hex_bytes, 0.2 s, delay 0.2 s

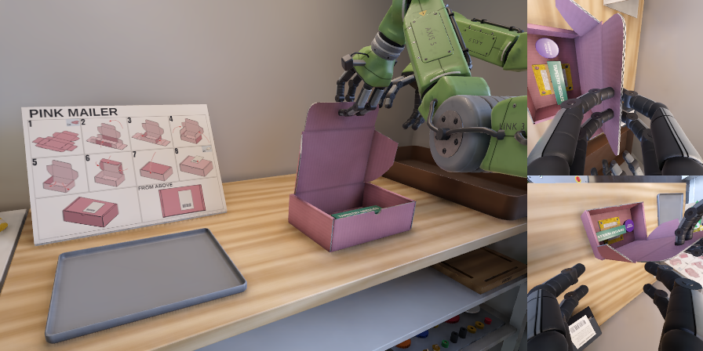R 354 93 876, -49 84 -23, -82 -54 -19, 84, tips 18 -50 147, 18 50 147, -18 51 146, -18 -50 146. L 196 72 787, -28 80 53, -38 -60 71, 0, tips 19 7 146, 18 -8 146, -18 -8 146, -18 7 146. Base. Camera 353, 1 29 96, 100 -3 0

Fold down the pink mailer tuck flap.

80080080080080080054C8008008008008008008008008008008008007FF7158066087F97FDFFF800800800800800800800800800800800800800800800
